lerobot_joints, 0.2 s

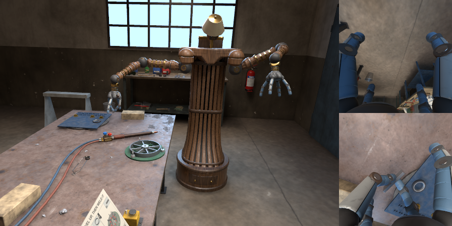R joints 107 94 -108 85 98 -65 76, 377 -883 909, 13 -2 -99, -18 -98 0, 1, tips 0 -11 178, 116 0 177, 0 10 178, -116 0 177. L joints 95 116 -84 126 102 -64 -3, 551 478 1163, 32 4 -95, -75 62 -23, 195, tips 0 110 179, 110 0 179, 0 -110 179, -110 0 179. Torso joints 312. Base. Camera 2428 -217 1571, -95 -7 -31, -8 100 3
{"right_j1.pos": 106.5, "right_j2.pos": 94.4, "right_j3.pos": -108.2, "right_j4.pos": 84.8, "right_j5.pos": 98.2, "right_j6.pos": -64.5, "right_j7.pos": 76.3, "right_grip.pos": 1, "right_thumb_x.pos": 0.0, "right_thumb_y.pos": -10.6, "right_thumb_z.pos": 177.9, "right_index_x.pos": 116.0, "right_index_y.pos": -0.1, "right_index_z.pos": 176.8, "right_middle_x.pos": 0.4, "right_middle_y.pos": 10.1, "right_middle_z.pos": 178.2, "right_ring_x.pos": -116.0, "right_ring_y.pos": 0.1, "right_ring_z.pos": 177.4, "left_j1.pos": 95.1, "left_j2.pos": 116.5, "left_j3.pos": -84.2, "left_j4.pos": 126.4, "left_j5.pos": 102.1, "left_j6.pos": -64.2, "left_j7.pos": -3.2, "left_grip.pos": 100, "left_thumb_x.pos": 0.0, "left_thumb_y.pos": 109.7, "left_thumb_z.pos": 178.8, "left_index_x.pos": 109.8, "left_index_y.pos": 0.0, "left_index_z.pos": 178.8, "left_middle_x.pos": 0.0, "left_middle_y.pos": -109.8, "left_middle_z.pos": 178.8, "left_ring_x.pos": -109.8, "left_ring_y.pos": 0.0, "left_ring_z.pos": 178.8, "t1.pos": 312.3, "forward.pos": 0.0, "left.pos": 0.0, "turn_left.pos": 0.0}

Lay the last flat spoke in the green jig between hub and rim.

{"right_j1.pos": 106.6, "right_j2.pos": 94.4, "right_j3.pos": -108.2, "right_j4.pos": 84.9, "right_j5.pos": 98.3, "right_j6.pos": -64.5, "right_j7.pos": 76.2, "right_grip.pos": 0, "right_thumb_x.pos": 0.0, "right_thumb_y.pos": 14.7, "right_thumb_z.pos": 159.8, "right_index_x.pos": 116.1, "right_index_y.pos": -0.1, "right_index_z.pos": 176.8, "right_middle_x.pos": -0.6, "right_middle_y.pos": -24.9, "right_middle_z.pos": 150.2, "right_ring_x.pos": -115.9, "right_ring_y.pos": 0.1, "right_ring_z.pos": 177.5, "left_j1.pos": 95.2, "left_j2.pos": 116.5, "left_j3.pos": -84.1, "left_j4.pos": 126.6, "left_j5.pos": 102.1, "left_j6.pos": -64.2, "left_j7.pos": -3.2, "left_grip.pos": 100, "left_thumb_x.pos": 0.0, "left_thumb_y.pos": 109.7, "left_thumb_z.pos": 178.8, "left_index_x.pos": 109.8, "left_index_y.pos": 0.0, "left_index_z.pos": 178.8, "left_middle_x.pos": 0.0, "left_middle_y.pos": -109.8, "left_middle_z.pos": 178.8, "left_ring_x.pos": -109.8, "left_ring_y.pos": 0.0, "left_ring_z.pos": 178.8, "t1.pos": 312.3, "forward.pos": 51.3, "left.pos": 10.9, "turn_left.pos": -1.2}
